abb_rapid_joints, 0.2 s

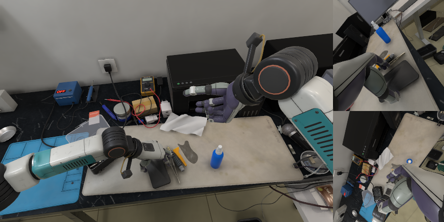R joints 83 83 -47 111 107 -81 132, 497 -309 342, 40 85 -34, 21 -45 -87, 69, tips 15 6 122, 24 89 123, 6 89 123, -8 31 79, -18 32 70. L joints 78 10 -85 89 70 -54 1, 487 -180 33, 0 0 -100, -22 97 0, 75, tips 15 -2 122, 24 -93 122, 6 -93 123, -8 -32 78, -18 -31 69. Torso joints 296. Camera 155 -217 687, 68 -3 -74, -11 -99 -5
T_ROB_R: MoveAbsJ [83.0,82.8,-47.3,110.9,107.2,-80.7,131.8], vmax, fine, tool0;
T_ROB_R: g_MoveTo 68.6;
T_ROB_R: Set_thumb [14.7,5.7,121.8];
T_ROB_R: Set_index [23.8,89.3,122.7];
T_ROB_R: Set_middle [6.3,89.2,122.8];
T_ROB_R: Set_ring [-8.4,31.2,78.6];
T_ROB_R: Set_little [-18.0,32.2,70.2];
T_ROB_L: MoveAbsJ [77.8,10.5,-84.7,89.3,70.3,-54.5,0.8], vmax, fine, tool0;
T_ROB_L: g_MoveTo 75.2;
T_ROB_L: Set_thumb [14.8,-2.4,122.4];
T_ROB_L: Set_index [23.7,-92.6,122.2];
T_ROB_L: Set_middle [6.4,-92.7,122.9];
T_ROB_L: Set_ring [-8.3,-31.7,77.5];
T_ROB_L: Set_little [-17.9,-31.4,68.9];
Set_torso [296.0];

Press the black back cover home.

T_ROB_R: g_MoveTo 68.9;
T_ROB_R: Set_thumb [14.8,6.0,121.7];
T_ROB_R: Set_index [23.9,89.0,122.4];
T_ROB_R: Set_middle [6.2,89.0,122.8];
T_ROB_R: Set_ring [-8.6,30.6,77.4];
T_ROB_R: Set_little [-17.8,32.6,70.8];
T_ROB_L: MoveAbsJ [77.7,10.5,-84.8,89.6,70.0,-54.5,1.2], vmax, fine, tool0;
T_ROB_L: g_MoveTo 76.2;
T_ROB_L: Set_thumb [14.9,-2.4,121.7];
T_ROB_L: Set_index [23.7,-92.9,122.2];
T_ROB_L: Set_middle [6.3,-93.0,122.9];
T_ROB_L: Set_ring [-8.3,-31.5,76.8];
T_ROB_L: Set_little [-17.8,-31.7,70.2];
